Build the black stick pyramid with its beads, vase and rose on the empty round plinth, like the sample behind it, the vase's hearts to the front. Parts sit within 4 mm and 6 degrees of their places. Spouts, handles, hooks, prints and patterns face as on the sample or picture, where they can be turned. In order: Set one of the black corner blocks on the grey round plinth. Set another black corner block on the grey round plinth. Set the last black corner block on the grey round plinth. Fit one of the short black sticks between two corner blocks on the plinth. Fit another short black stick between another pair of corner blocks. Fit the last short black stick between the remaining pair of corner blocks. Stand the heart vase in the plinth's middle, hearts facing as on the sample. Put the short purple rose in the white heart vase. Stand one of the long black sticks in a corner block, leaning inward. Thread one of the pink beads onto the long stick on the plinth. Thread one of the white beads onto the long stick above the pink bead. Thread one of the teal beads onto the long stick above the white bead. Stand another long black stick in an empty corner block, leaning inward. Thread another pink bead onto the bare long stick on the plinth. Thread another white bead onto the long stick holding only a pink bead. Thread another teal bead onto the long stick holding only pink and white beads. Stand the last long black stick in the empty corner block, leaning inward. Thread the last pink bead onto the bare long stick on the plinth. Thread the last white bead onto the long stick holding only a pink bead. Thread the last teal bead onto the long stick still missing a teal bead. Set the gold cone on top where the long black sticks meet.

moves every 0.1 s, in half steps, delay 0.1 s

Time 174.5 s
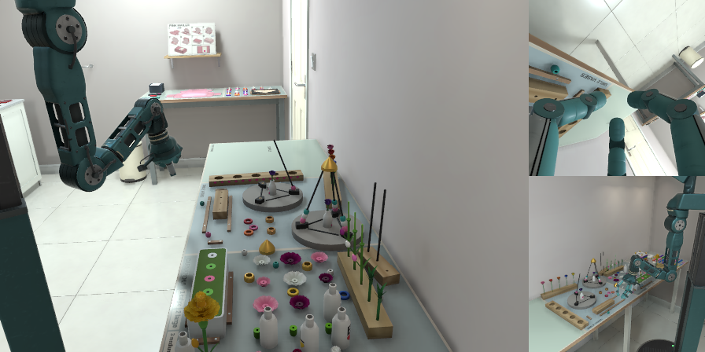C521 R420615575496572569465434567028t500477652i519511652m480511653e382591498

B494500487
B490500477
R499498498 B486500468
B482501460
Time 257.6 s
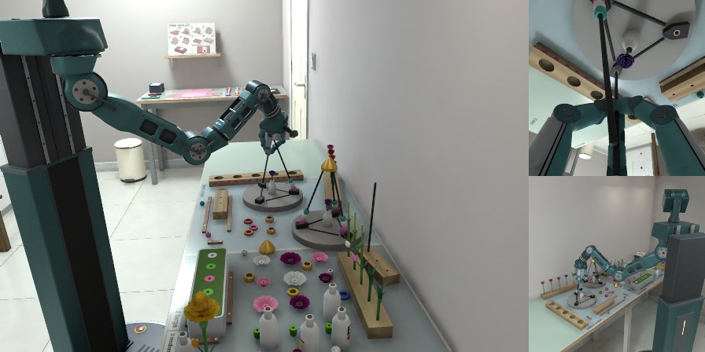C521 R504612596485594531404494472000t500492652i506504652m492505652e445594551

R500502500t499510495i488495493m513490491
Rt499510495i488495493m513490491
R499502503t499510494i488495493m513490491
R499504503t499510494i488495493m513490491
R499508503t499510494i488495493m513490491
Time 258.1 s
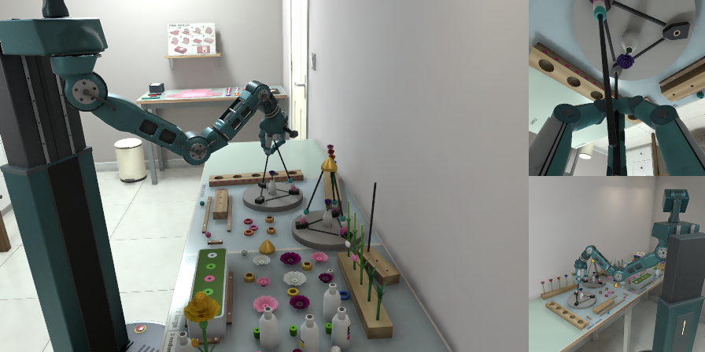C521 R504612596485594531404494472000t500492652i506504652m492505652e445594551

R497510504t499510495i488495493m513490491
R497510504t499510495i488495493m513490491
R498508505t499510495i488495493m513490491
R497508504t499510495i488495493m513490491
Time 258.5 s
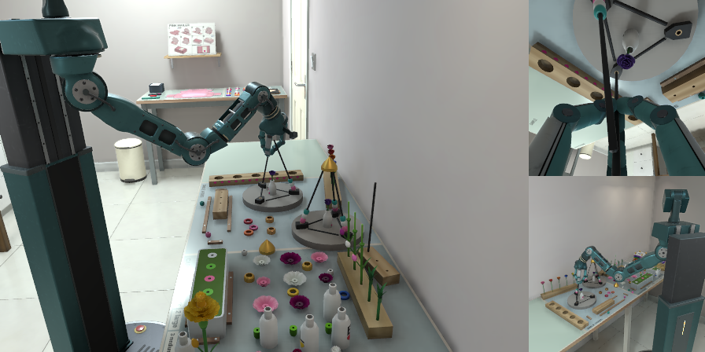C521 R503613597485594531404494472000t500492652i506504652m492505652e445595552

R499506503t499510495i488495493m513490491
Rt499510495i488495493m513490491
Rt499510495i488495493m513490491
Rt499510495i488495493m513490491
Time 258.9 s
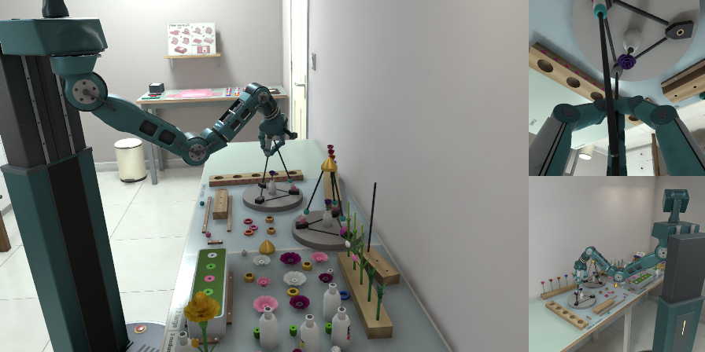C521 R503614597485594531404494472000t500492652i506504652m492505652e445595552

R498506501t499510495i488495493m513490491
R497508502t499510495i488495493m513490491
R497510504t499510495i488495493m513490491
R497512504t499510495i488495493m513490491
R497512504t499510495i488495493m513490491
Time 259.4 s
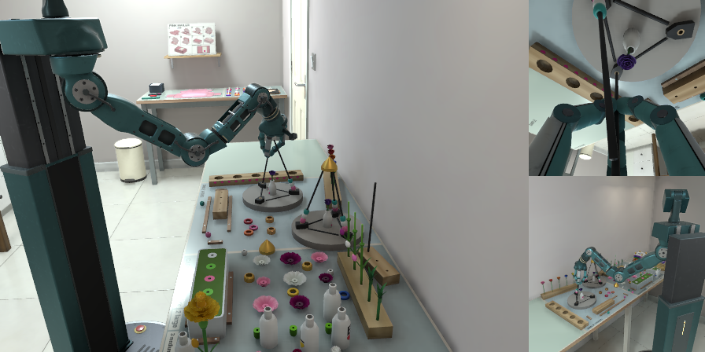C521 R503615597485594531404494472000t500492652i506504652m492505652e444595552

Rt499510495i488495493m513490491
Rt499510494i488495493m513490491
Rt499510494i488495493m513490491
Rt499510494i489495493m513490491
Rt499510495i489495494m513490491
R499510503t499510495i489495494m513490491
R497512504t499510495i489495494m513490491
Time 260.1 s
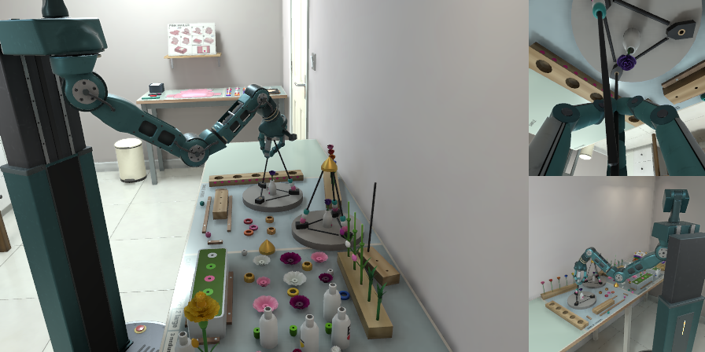C521 R503615598485594531404494472000t500492652i506503652m492505652e444596552

R497512504t499510495i489495494m513490491
Rt499510495i489496494m513489491
R499510503t499510494i490496494m513489491
Rt499510495i490496495m513489491
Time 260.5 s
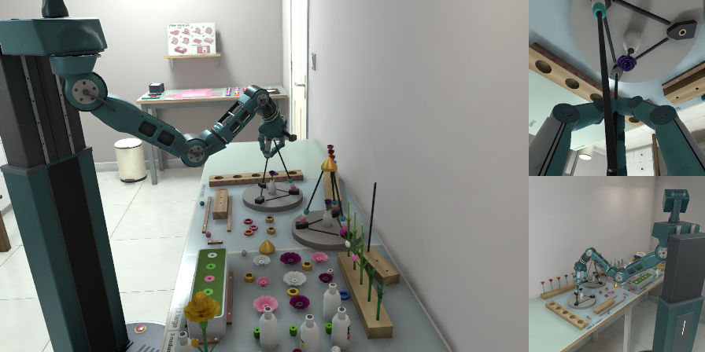C521 R503616598485594531404494472000t500491652i505503652m491505652e444596552

Rt499510495i491496495m513489491
Rt499510495i491497496m513489491
R497508502t499511494i491497495m513489491
R495508503t499511495i491497496m513489491
R496510505t499511494i491497495m513489491
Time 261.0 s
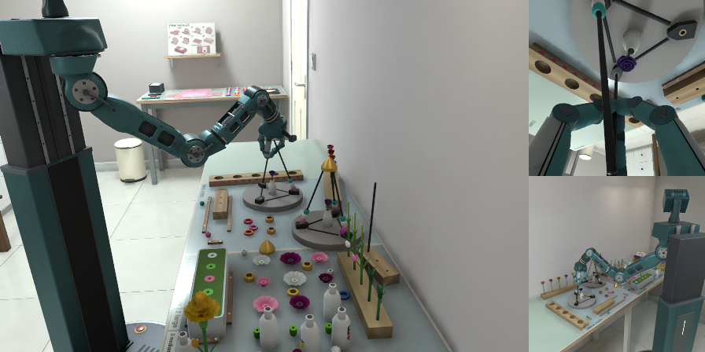C521 R503616598485594531404494472000t500491652i505503651m491505652e444596552

R494510506t499511495i492497496m513489491
Rt499511494i492497495m513488491
R497506502t499511495i492497496m513488491
Rt499511494i492497496m513488491
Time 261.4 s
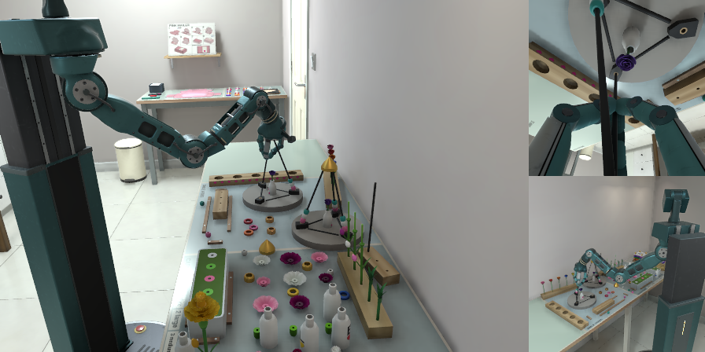C521 R502617598485594531404494472000t500491652i505503652m491505652e443597552

Rt499511494i492497496m513488491
Rt499510494i492497496m512489491
Rt499505497i496499498m506494496
R498502501t500499500i501500500m501500500
R500500500m499500500
R500498500t500499500i502501500m499501500
R500496500t500498500i502501500m498501500
R501494497t500497500i503502500m497501500
R501494497t500491500i509505501m492504500
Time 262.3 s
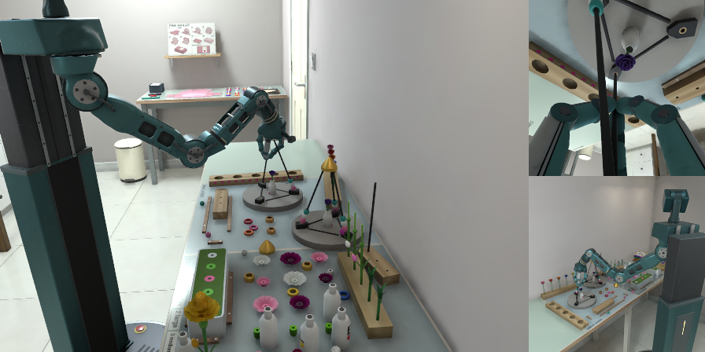C521 R502617598485594531404494472004t500489652i507504652m489506653e443597552

R501494497m494503500
Rt500495500i507504500m496502500
Ri504502500
hold
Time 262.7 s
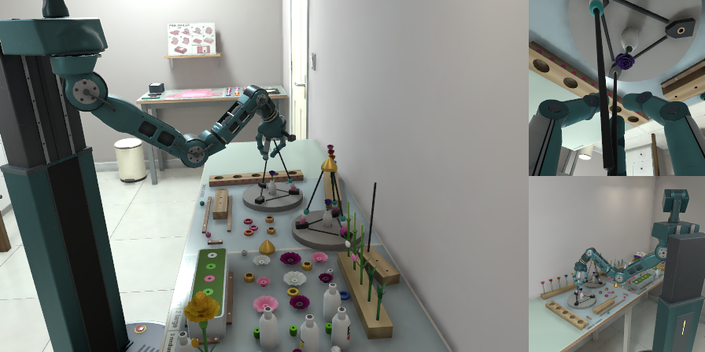C521 R502616598485594531404494472020t500481652i515508653m483510653e443596552

hold
R500494500
R501486497
R503484496
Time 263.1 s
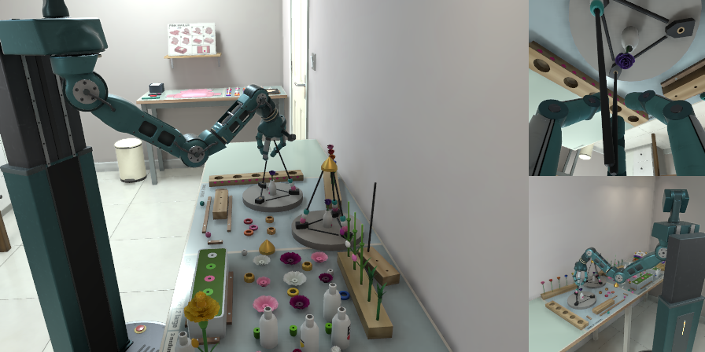C521 R502615598485594531404494472022t500481653i516510652m483510653e443596552

R503486496
R501490497
hold
hold
